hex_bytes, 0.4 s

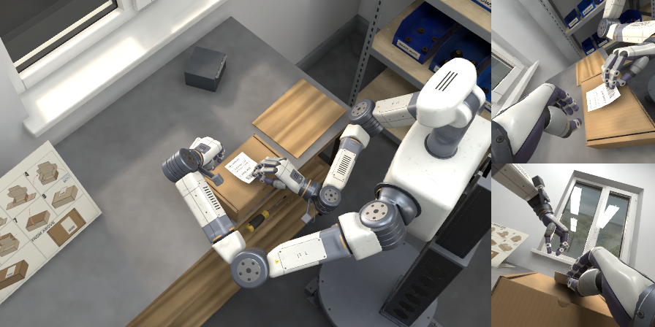R 57 1631 887, -86 43 27, -32 -87 38, 0, tips 15 42 124, 21 53 124, 3 54 125, -12 54 121, -27 51 109. L -69 1574 895, 10 99 13, -48 16 -86, 15, tips 15 -32 124, 21 -62 125, 4 -62 126, -13 -63 122, -28 -64 109. Base. Camera 2538, 1 87 49, 100 -1 0

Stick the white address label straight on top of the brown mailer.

8037C880080680380CFFF80080080080080080080080080080080080080080080094D5C4AC1689869861D91800800800800800800800800800800800800800800800800800800
